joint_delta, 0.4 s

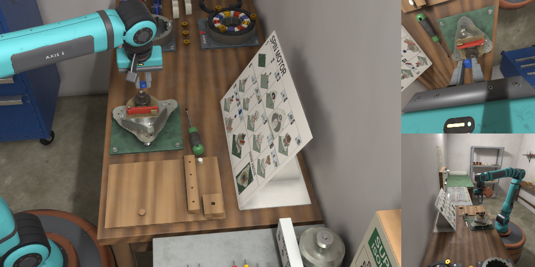R joints -3 -15 109 12 82 -68, 512 71 1013, 6 22 -97, -94 34 2, 18. Camera 233 -841 1801, 30 62 -73, 89 -46 -1

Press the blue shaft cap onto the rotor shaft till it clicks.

R457512534519454429482
